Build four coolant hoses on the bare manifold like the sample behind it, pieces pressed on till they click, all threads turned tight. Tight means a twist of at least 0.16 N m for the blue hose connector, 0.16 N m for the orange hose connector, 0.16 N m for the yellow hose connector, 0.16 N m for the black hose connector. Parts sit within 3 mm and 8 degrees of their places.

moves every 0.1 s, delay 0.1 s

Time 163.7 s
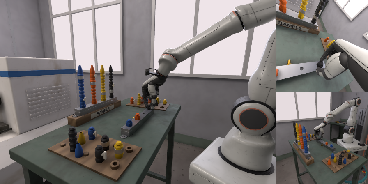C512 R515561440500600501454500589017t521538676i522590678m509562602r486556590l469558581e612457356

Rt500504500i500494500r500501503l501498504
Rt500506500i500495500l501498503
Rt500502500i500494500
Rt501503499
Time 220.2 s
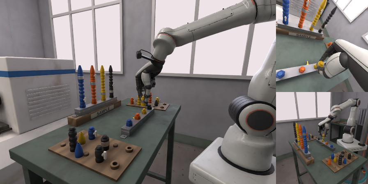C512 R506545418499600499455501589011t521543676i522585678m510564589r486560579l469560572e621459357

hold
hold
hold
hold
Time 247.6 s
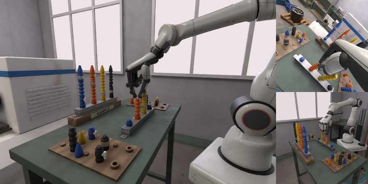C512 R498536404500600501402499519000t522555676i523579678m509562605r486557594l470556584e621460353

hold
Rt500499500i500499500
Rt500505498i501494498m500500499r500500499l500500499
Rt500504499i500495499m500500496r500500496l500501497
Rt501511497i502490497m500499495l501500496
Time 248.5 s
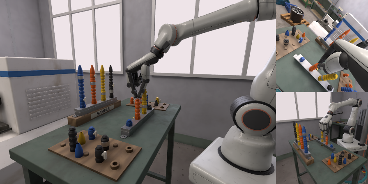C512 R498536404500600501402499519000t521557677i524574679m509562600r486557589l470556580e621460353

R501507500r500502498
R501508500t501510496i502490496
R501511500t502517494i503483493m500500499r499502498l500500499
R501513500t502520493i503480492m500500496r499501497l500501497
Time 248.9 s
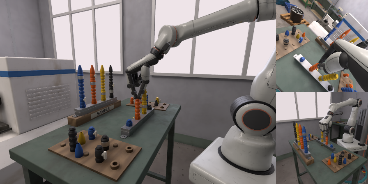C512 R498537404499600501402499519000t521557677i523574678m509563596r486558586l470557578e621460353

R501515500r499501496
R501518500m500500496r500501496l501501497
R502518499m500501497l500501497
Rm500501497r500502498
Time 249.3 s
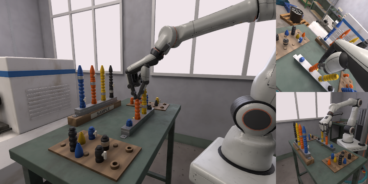C512 R497538404498600501402498519000t521558676i523573678m509563592r485560582l469558575e621459353

hold
hold
R501510500
R501501499t502518494i503482493r500500499
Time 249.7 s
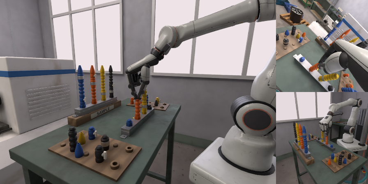C512 R498538404499600501402498519000t521558676i523574678m509564589r486561580l469559572e621460353

R499490497t502509496i502491496m500500503r500499502l501499502
R496480492t501491500i499509500m500500506r500497508l501499505
R488481478t500479500i498522500m500496511r500498509l502496508
R481490465t500478501i498522500m500498512r500498506l501497509
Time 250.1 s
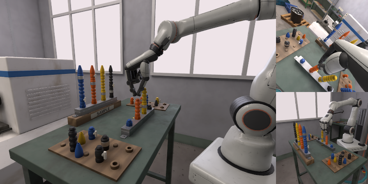C512 R496532401499600501402499519000t521555676i523577678m509563594r486559585l469558576e622460353

R477501459500499499500r500500503
R476506458i499506500m499502505r500500503l500501504
R476510458m499501502r500500503l500500502
R478513458r500500503
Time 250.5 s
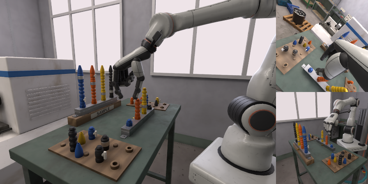C512 R486533383501600501402501518022t521536677i522597678m509562605r486558591l470555584e621459360

R478515459r500499502
R478516460r500499502l501500500
R478518461
R480519463
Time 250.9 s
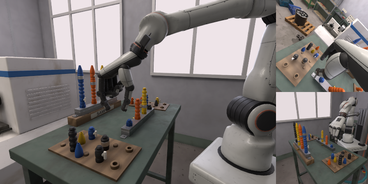C512 R477540364501600501402501518023t521535677i522597678m509562605r486557593l470555585e613457365

R485520471498500500500
R490519481
R495512491
hold
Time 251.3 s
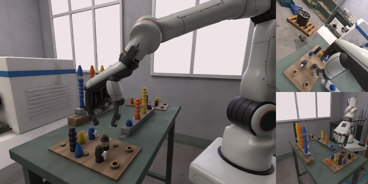C512 R471548353502600500402502518023t521535677i522597678m509562605r486557594l470555585e603456365

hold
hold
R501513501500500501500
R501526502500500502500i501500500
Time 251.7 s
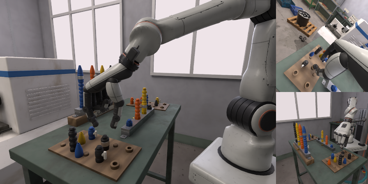C512 R471548353501600500402501518023t521535677i522597678m509562605r486557594l470555585e602456365

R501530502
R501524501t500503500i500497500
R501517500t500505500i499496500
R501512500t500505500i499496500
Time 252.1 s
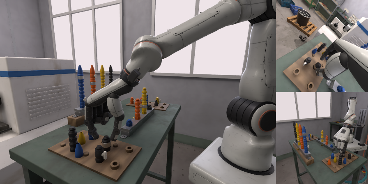C512 R471560353500600500402500518021t521537677i522596678m508562605r486557594l470555585e599456365

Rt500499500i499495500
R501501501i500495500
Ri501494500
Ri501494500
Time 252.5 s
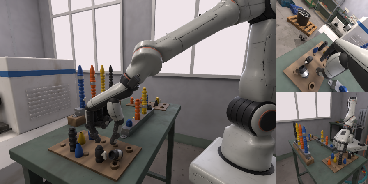C512 R471563353500600500402500518018t521537677i522591678m508562605r486557594l470555585e598456364

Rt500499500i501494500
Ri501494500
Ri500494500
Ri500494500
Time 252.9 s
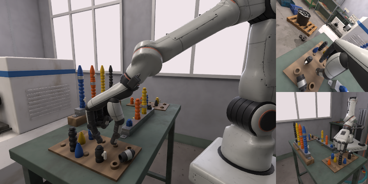C512 R471563353500600500402500518015t521536677i523584679m508562605r486557594l470555585e598456364

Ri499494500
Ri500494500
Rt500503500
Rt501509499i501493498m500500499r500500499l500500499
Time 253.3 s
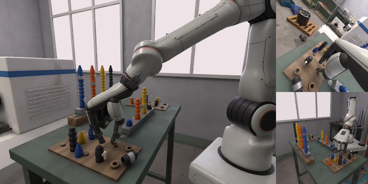C512 R471563353500600500402500518012t521536677i523577679m508562605r486557594l470555585e598456364

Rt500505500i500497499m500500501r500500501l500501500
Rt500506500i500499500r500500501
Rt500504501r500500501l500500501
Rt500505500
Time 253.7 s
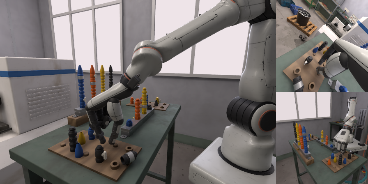C512 R471563353500600500402500518003t521543677i523574678m508562606r486557594l470556585e598456364

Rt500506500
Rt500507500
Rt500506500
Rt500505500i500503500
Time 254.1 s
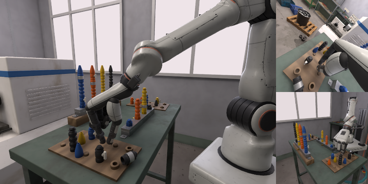C512 R471563353500600500402500518000t522550677i523573678m508562606r486557594l469555585e598456364

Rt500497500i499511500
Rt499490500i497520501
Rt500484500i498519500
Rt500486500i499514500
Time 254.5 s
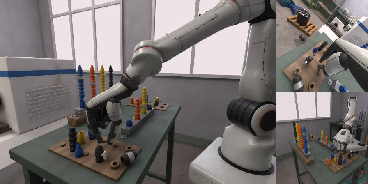C512 R471563353500600500402500518006t521547677i522587679m508562606r486557594l469555585e598456364

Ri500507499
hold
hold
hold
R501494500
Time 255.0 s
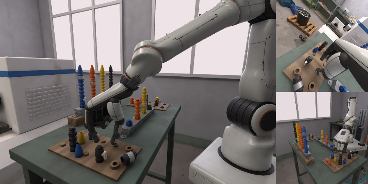C512 R471563353500600500402500518022t521536677i522596678m508562606r486557594l469555585e598456364

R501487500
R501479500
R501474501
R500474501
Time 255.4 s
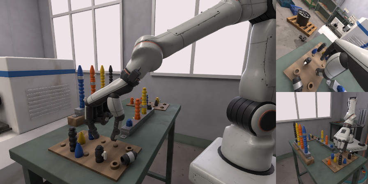C512 R471558353499600500402499518022t521536677i522596678m508562606r486557594l469555585e600456365

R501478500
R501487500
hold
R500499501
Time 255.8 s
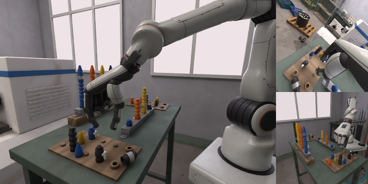C512 R471549353499600500402499518022t521536677i522596678m508562606r486557594l469555585e603456365

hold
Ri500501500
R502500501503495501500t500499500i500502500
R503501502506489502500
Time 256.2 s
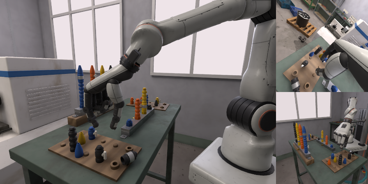C512 R471549353500600500402500518022t521536677i522596678m508562606r486557594l469555585e603456365

R504501503508485502500
R504501503508485502500t500499500
R504501503508484502500i499501500
R504502503508484501500
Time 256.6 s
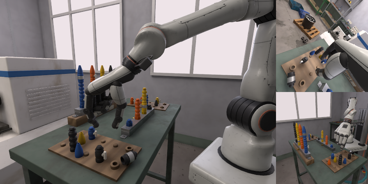C512 R471549354496600509400496501024t521535677i522598678m508562606r486557594l469555585e606456365

R505502503508485501500
R505501503507485502500
R505500503507485502500
R504501503508485502500
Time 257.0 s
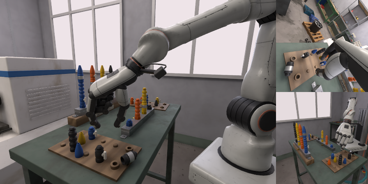C512 R473550356490597520403495477025t521534677i522598678m508562606r486557594l469555585e608457365

R504502503508485502500
R505502504508485501500
R505502504508485501500
R504501504507485502500
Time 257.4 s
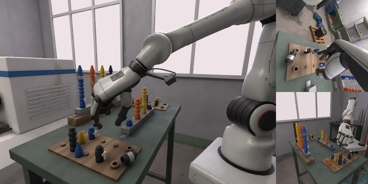C512 R474551358482594529411496455025t521534677i522598678m508562606r486557594l469555585e611457365

R504501503505490501500
hold
R501499500500499500500
hold
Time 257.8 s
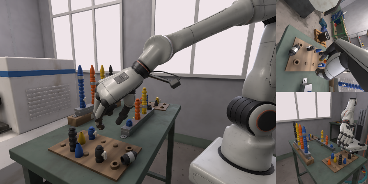C512 R475551359474590534420500440025t521534677i522598678m508562606r486557594l469555585e612457365

hold
R502505500502498504500
R503512499505496509500
R505515498506496511500
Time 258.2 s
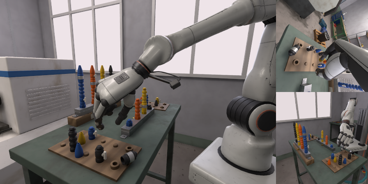C512 R474552359472590534421499439025t521534677i522598678m508562606r486557594l469555585e613457365

R504514497505496511500
R503513498503497507500
R502513500
R501513500
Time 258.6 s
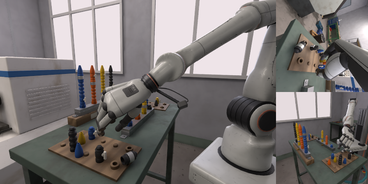C512 R475558358458582539425492434025t521534677i522598678m508562606r486557594l469555585e616458366

R500511500t500506500i500496500
R501507501
R501503501i500496500
Rt500505500i500496500
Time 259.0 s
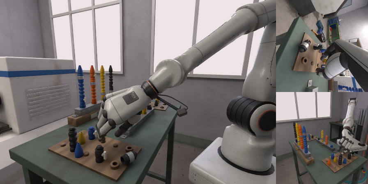C512 R475563358458582539425493435019t521539677i522596678m508562606r486557594l469555585e613457366

R501500500t500504500i500496500
Rt500504500i500496500
Rt500505500i500495500
hold
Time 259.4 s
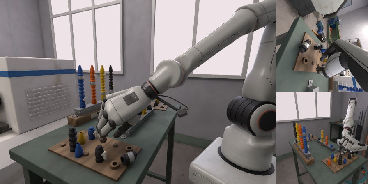C512 R475563358458582539425493435012t522544677i522592678m508562606r486557594l469555585e613457366

R501499500500500500500t500505500i501495500
Rt500505500i501495500
Rt500505500i501495500
Rt500505500i500495500
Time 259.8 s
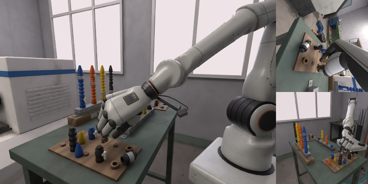C512 R475563358458582539425493434004t522549677i523586678m508562606r486557594l469555585e613457366

Rt500505500i500495500
Rt499505500i499495500
Rt500505500i500495500
R500498500499500499500t500494500i499503500
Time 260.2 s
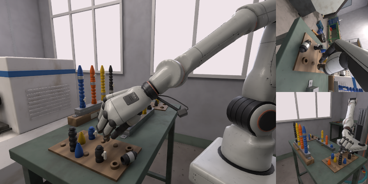C512 R475563358458582539425493434000t522555677i523580678m508562606r486557594l469555585e613457366

R499493500496502496500t500487500i499510500
R499489502493504493500t500482500i499516500
R499486504491504492500t500483500i499517500
R499485503489504491500
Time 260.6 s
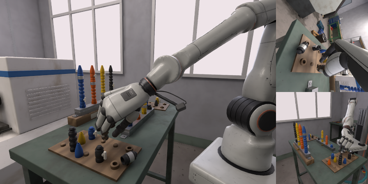C512 R475561358464586536423493437008t521545677i522587678m508562606r486557594l469555585e612457365

R498483503488505490500i499506500
R498483503487505490500
R498484503487505490500
R498484503488505490500
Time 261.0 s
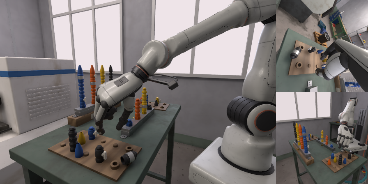C512 R475555358479595521418495443024t522535677i522598678m508562606r486557594l469555585e609457364

R498484504488505489500
R498484504488505489500
R498487503490504491500
R499493502
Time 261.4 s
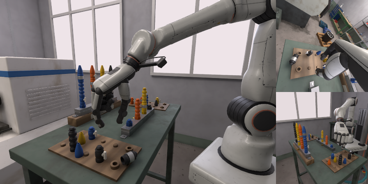C512 R475548358496600505413499450025t522534677i522598678m508562606r486557594l469555585e602456364

hold
hold
R501499500
R501499499
R500500499 B501499500
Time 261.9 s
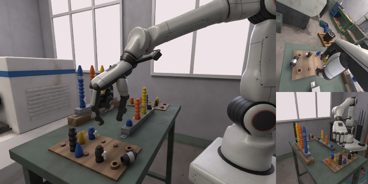C512 R475547358500600501413500451025t522534677i522598678m508562606r486557594l469555585e600456365

R499500498 B501497500
R499499497 B501496500
R499499496 B501495500
R497499495 B502494500
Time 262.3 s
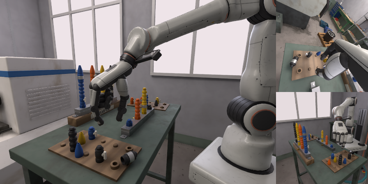C512 R475547358500600501413500451025t522534677i522598678m508562606r486557594l469555585e600456366

R496499494 B503493500
R496499493 B503492500
R496500492 B503491500
R496499492 B503489500
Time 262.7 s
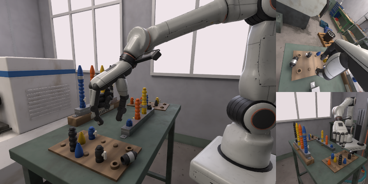C512 R474547358500600501413500451025t522534677i522598678m508562606r486557594l469555585e600456368

R494499491 B503488500
R494499490 B503488500
R493500489 B504488500
R493499489 B504487500
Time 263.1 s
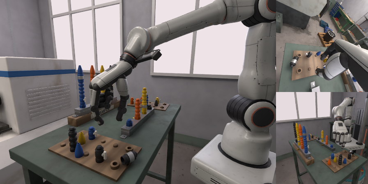C512 R474547358500600501413500451025t522534677i522598678m508562606r486557594l469555585e601456373

R493499489 B504486500
R493499487 B504485500
R493500487 B505485500
R492499487 B505484500
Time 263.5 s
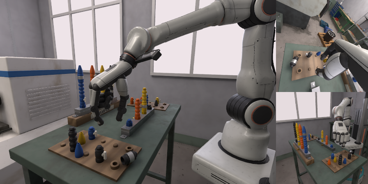C512 R474547358500600501413501451025t522534677i522598678m508562606r486557594l469555585e601457378

R491499487 B505484500
R492499486 B505484500
R492499486 B505484500
R492499486 B505483500
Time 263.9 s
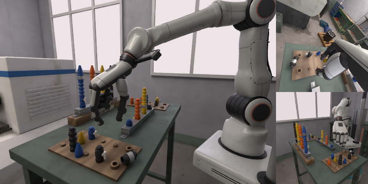C512 R474547358500600501413501451025t522534677i522598678m508562606r486557594l469555585e601457383

R492499487 B504484500
R492499487 B504484500
R492500486i500501500 B505484500
R492499486 B505484500
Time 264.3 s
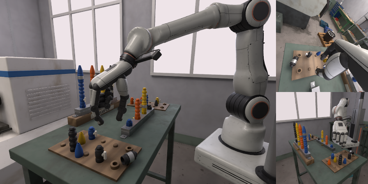C512 R474547358500600501413500451025t522534677i522598678m508562606r486557594l469555585e601458389

R492498488 B505485500
R492500487 B504485500
R493499488 B504486500
R494499488 B504486500
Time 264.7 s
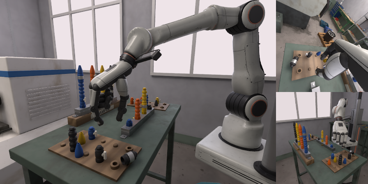C512 R474547358500600501413500451025t521534677i522599678m508562606r486557594l469555585e600458393

R493499489 B504487500
R494499491 B504488500
R494499490 B504488500
R495499491i499500500 B503489500
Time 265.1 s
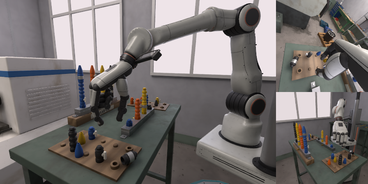C512 R474547358500600501413500451025t521534677i522599678m508562606r486557594l469555585e600459397

R496499492 B503490500
R496499493 B502491500
R496499494 B502492500
R497499494 B502494500
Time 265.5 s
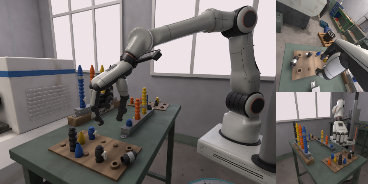C512 R474547358500600501413500451025t521534677i522599678m508562606r486557594l469555585e600460400

R498499495i500500499 B502495500
R498500497 B502495500
R499499498
B500498500
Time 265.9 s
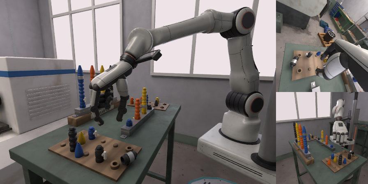C512 R474547358500600501413500451025t521534677i522598678m508562606r486557594l469555585e600461401

Ri500500501
hold
hold
hold
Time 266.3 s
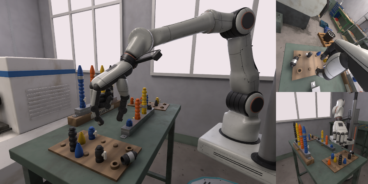C512 R475547358500600501413500451025t521534677i522599678m508562606r486557594l469555585e600461401

R504498497498507501500
R508498494497515502500
R510497493496518503500
R510497492496518503500
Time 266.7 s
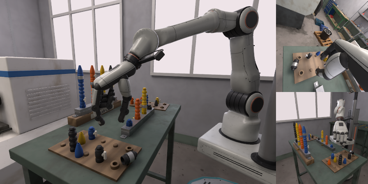C512 R476547357499600498408498461025t521534677i522599678m508562606r486557594l469555585e603460402

R509497492496517502500
R509497492496517502500
R509497493496517503500
R510498492496518503500
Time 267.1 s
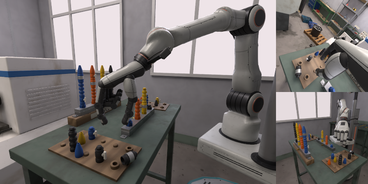C512 R480545353493599492401492490025t521534677i522599678m508562606r486557594l469555585e610458402

R509498492496518502500
R509498492497518502500
R509497493497518502500
R509498492495518502500
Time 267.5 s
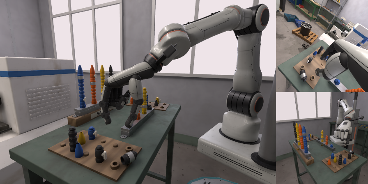C512 R483545349487598488402489517025t521534677i522599678m508562606r486557594l469555585e614457401

R508502494493515503500
R508506495491512504500
R509508496489512504500
R509508495489512504500
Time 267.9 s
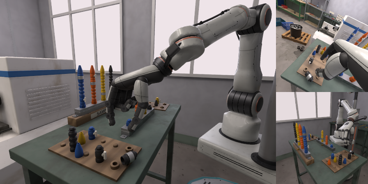C512 R486546346479596480409488539025t522534677i522599678m508562606r486557594l469555585e616457401

R508507495489512505500
R508508495489512505500
R508508496489512504500
R508508495489511504500
